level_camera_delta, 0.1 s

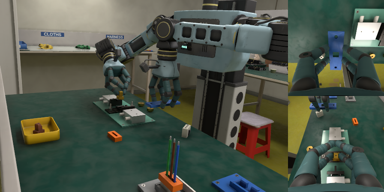R -71 227 904, 39 62 -68, -87 0 -50, 0, tips 19 -8 130, 19 5 131, -19 13 131, -19 -14 131. L 76 222 755, 0 100 0, -51 0 86, 28, tips 18 22 131, 19 -22 131, -19 -22 131, -19 22 130. Base. Camera 319, 2 27 96, 100 -6 0

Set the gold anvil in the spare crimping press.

R507518494500499500500t500501500i500496498m500496499r500504498 L500499500500500500485t500485495i500526489m500524490r500477491 B500500500
